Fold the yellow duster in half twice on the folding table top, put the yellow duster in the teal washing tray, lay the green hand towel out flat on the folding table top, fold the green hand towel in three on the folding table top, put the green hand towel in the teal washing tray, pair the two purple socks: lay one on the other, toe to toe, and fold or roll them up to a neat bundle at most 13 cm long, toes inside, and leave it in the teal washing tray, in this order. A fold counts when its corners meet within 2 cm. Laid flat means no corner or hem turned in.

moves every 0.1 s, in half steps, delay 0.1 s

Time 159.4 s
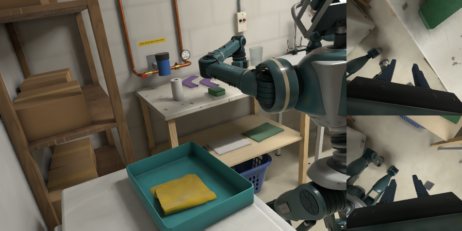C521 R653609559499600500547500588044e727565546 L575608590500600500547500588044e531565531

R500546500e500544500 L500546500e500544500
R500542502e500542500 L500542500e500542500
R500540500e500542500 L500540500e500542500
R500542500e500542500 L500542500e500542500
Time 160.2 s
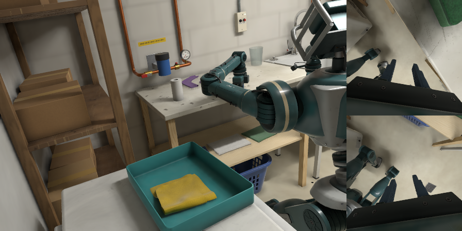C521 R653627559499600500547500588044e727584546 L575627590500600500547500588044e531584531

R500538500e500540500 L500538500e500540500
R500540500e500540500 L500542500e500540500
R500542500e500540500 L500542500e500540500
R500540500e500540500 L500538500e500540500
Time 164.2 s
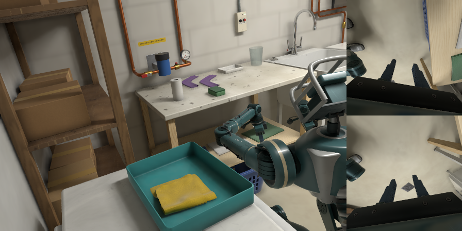C521 R671701585533594505509492599044e721644550 L608700594522597504509494599044e543651537

R542544561502474476500 L574546507500474484500
R542548559502474476500 L574546509500474484500
R542546561501474478500 L575544509500474484500
R542546561501474478500 L574546507500474484500
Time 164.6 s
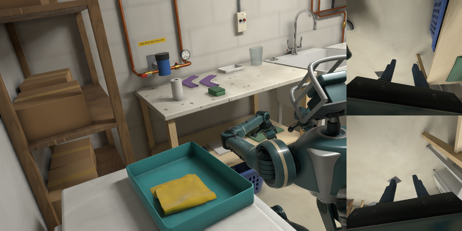C521 R679709597546588512490492599044e718646551 L622709595531595509490494599044e548656539

R544546561502474476500 L574546507500474484500
R542546561502474476500 L574546509500472484500
R542546559501476478500 L574544509500474484500e544526502
R537540554501478480500 L566542506500478486500
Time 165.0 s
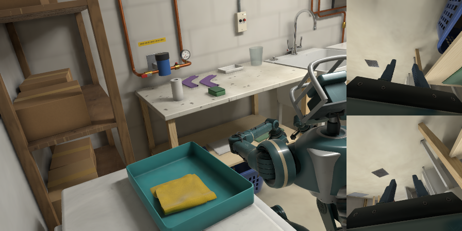C521 R690721612559577523468496595044e712652554 L641721597541590517467497594044e560666540

R530534545501480482500 L554534506500480488500
R521524533502484488500 L538524504501486492500
R513516520501490494500 L524514502501492496500
R504506511 L512506502500496498500
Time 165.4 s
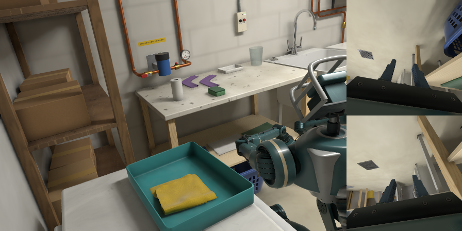C521 R695726619563571530457500590044e709655555 L650726598544587521457500590044e566669540

hold
hold
hold
hold
B506501501
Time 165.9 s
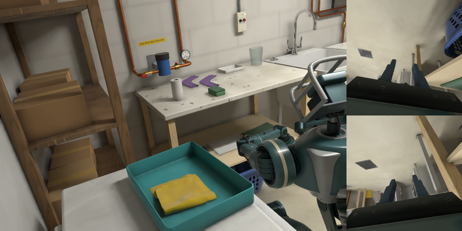C521 R695727620563571531456500590044e709655555 L651727598545587522456500590044e567670539

B517501501
R500502500500500498500 B528502502
L500502500 B539503503
B548504504
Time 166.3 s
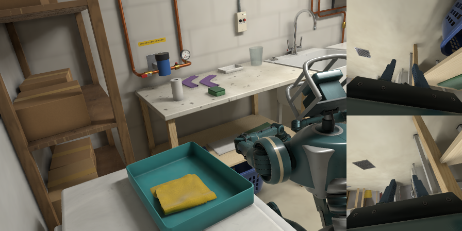C521 R693727628564571531456500590044e707655562 L648726607544587522456500590044e566670546

B555505504
B559505504
B562506504
B563506505
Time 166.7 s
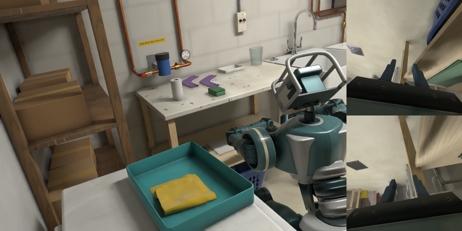C521 R685727654563571532455500589044e700655586 L640727631544587523455500589044e559670568

B562505505
B559505504
B553504504
B545504503
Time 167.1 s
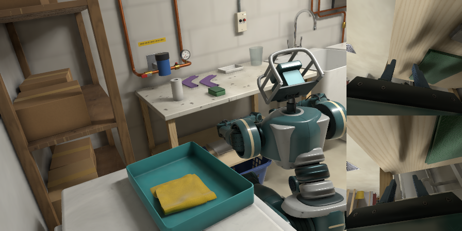C521 R676727681563571533454500589044e692655614 L632727658544587523453500588044e551670594

B536503503
B526502502
B514501501
hold
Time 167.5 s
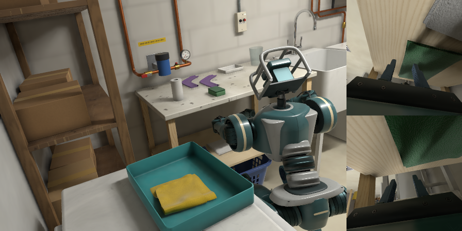C521 R671727696563571533453500588044e687655631 L627727672544587523453500588044e546670610

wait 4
L500500500
hold
hold
hold
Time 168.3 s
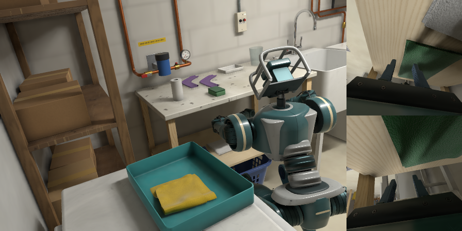C521 R671727696563571533453500588044e687655632 L627727672544587524453500588044e546670611

hold
R495508503496498497500 L496508499496498497500
R491520506493498497500 L490520500493498497500
R488532508491496496500 L486532501491496494500
R488538510491496496500 L488538500491496494500
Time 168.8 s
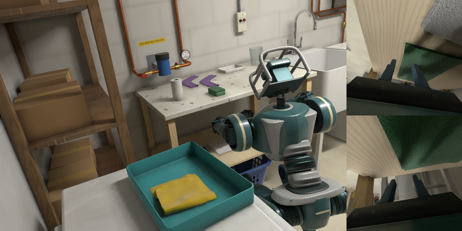C521 R670730697563571532452504588044e684657632 L625730673545587521452504587044e546671610

R491538506494498497500 L492538500
R496534501 L498534500498500498500
R498524500 L498524500
R500516500 L500516500
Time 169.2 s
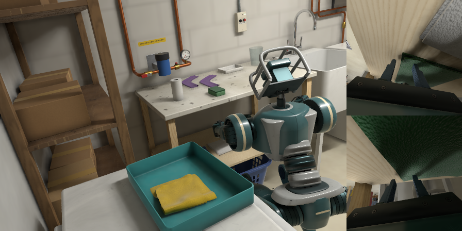C521 R668737698564570530451508587044e677663633 L624737673548586519451508587044e547677609

hold
L500512498498500502500
hold
hold
R498510502496498499492 L498510502498500500492
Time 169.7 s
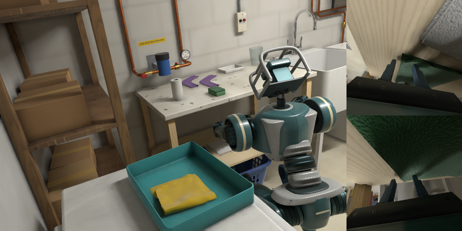C521 R668737698565570531451507587044e677663633 L624737673547586519450508587044e547677609

R497508506496498499483 L495508505498500500483
R497508506494500499500 L495508507494500499500
R498508502490500498485 L497506504490500498485
R498508502489500496500 L498506502489500496500
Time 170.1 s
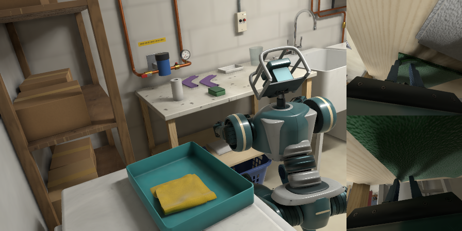C521 R667737700565570530450509586023e675664633 L623737674548586518450510586023e548677609

R497508504489500496491 L495508503489500496491
R497510506489500496500 L495508505491500496500
R495512505491500496494 L497508504491500496495
R495512505494500499494 L495510505494500497495
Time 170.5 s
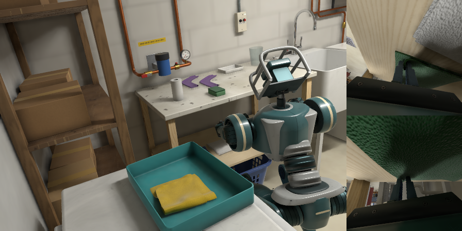C521 R666737701568569524451518586004e668666633 L622737676551585512451518585004e552677609

R497512504 L495510503
R497512504 L495508503
R498508502 L495506503
R498500502503498505500 L497498504501500504490
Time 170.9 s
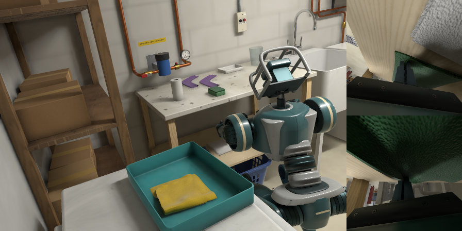C521 R666737702569569523452519585004e666667633 L622737676552585511451519585004e552677609

R497490504507498507500 L497488504507500507500
R497474504511500508500 L497474504511500508500
R497464506513500508500 L497464504513500507500
R497466506513500508500 L497466504513500507500e476476508
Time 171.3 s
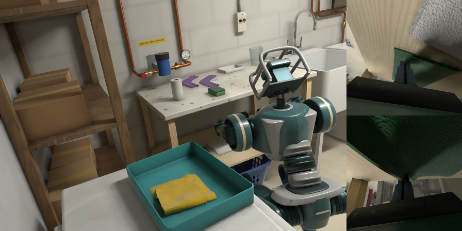C521 R665732703565570529450510586004e673662633 L621732677548586517450510586003e548674610

R497476504509500506500 L497476504509500506500
R500488500 L500486502
R500496500
hold
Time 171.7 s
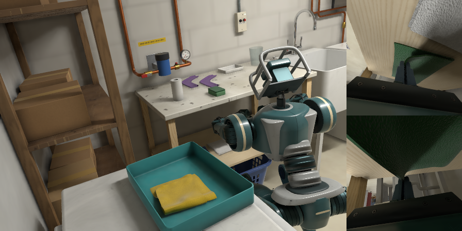C521 R665729703563571532450506586004e676660633 L621729678545587521450505587003e546671610

hold
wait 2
R499496496502500500500e504488501 L497494493502500500500
R496488489 L494488487
R492476480504500501500 L491476482504500503500
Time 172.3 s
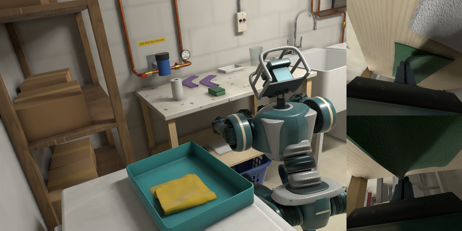C521 R665728702563571532450505586004e677657634 L621728677545586521450505587003e544671610

R487468471504502503500 L489468473504500503500
R487464469504502503500 L486464469506500503500
R487466471504500503500 L487466469
R490474476504500501500 L490474476502502500500
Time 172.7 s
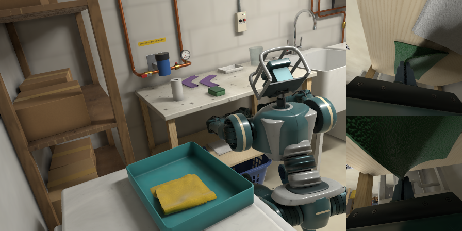C521 R662721696562571534450501587004e682652633 L618721671544587524450501587003e535667610

R495484485 L493484484502502500500
R497494493 L497494493
R498498500500500502500 L500498498
R500500500
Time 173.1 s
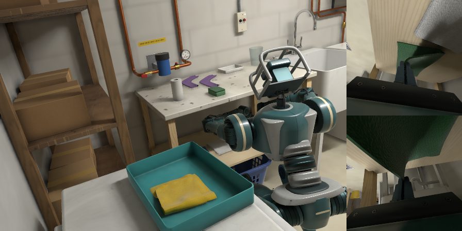C521 R661718693562570535450500587004e684651633 L617718668544586525451500587003e532666609

hold
hold
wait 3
B496500500
B488499500
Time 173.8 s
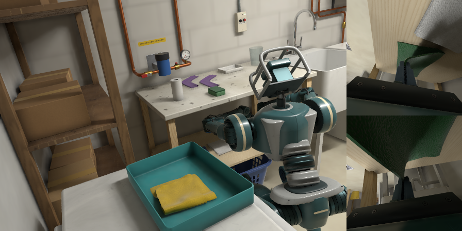C521 R661718693561571535450500587004e684651633 L617718668544586525451500587003e532666609

B476498500
L500498500502498500500 B463497500
B453496500
B446495500
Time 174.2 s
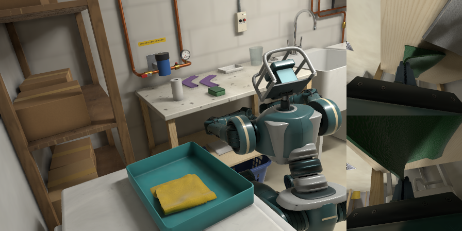C521 R663718684561571535450500587004e687651623 L619718658544586525450500587003e535666600

B441494500
L500500500 B438494501
B439495501
B443496500
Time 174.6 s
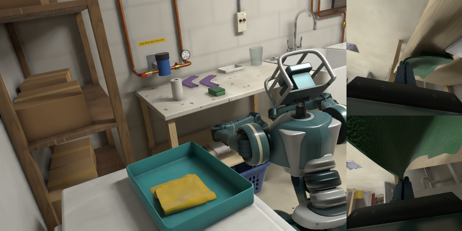C521 R671718655561571535450500587004e695651592 L627718630544586526450500586003e543666568

B450496500
B458496500
B469497500
B480498500
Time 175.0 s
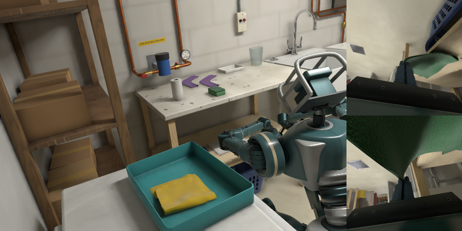C521 R676718636561571535450500587004e699651576 L632718611544586526450500586003e548666552

hold
hold
hold
hold
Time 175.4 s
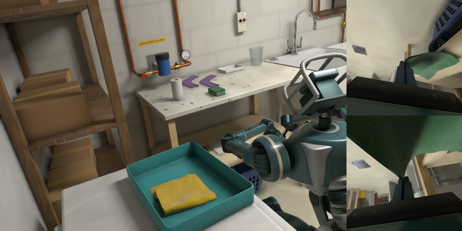C521 R678718632561571535450500587004e701651571 L634718606544586526450500586003e549666547

hold
hold
R500496500 L500496500
R500490500e500490500 L500490500e500490500
R500482500e500480500 L500482500e500480500
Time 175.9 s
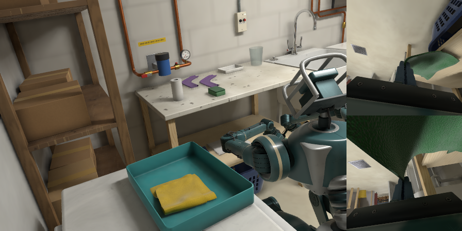C521 R678717632561571535450500587004e701650571 L634717606544586526450500586003e549665548

R500476500e500474500 L500476500e500474500
R500470500e500470500 L500470500e500470500
R500462500e500464500 L500462500e500464500
R500456500e502460500 L500456500e500460500
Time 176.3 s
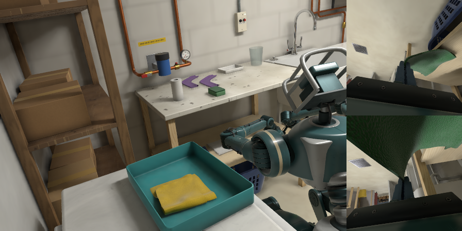C521 R678710632561571535450500587004e701643571 L634710606544586526450500586003e549659548

R500450500e502456500 L500452500e500456500
R500452500e502454500 L500452500e500454500
R500456500e500456500 L500454500e500454500
R500458500e500456500 L500456500e500456500
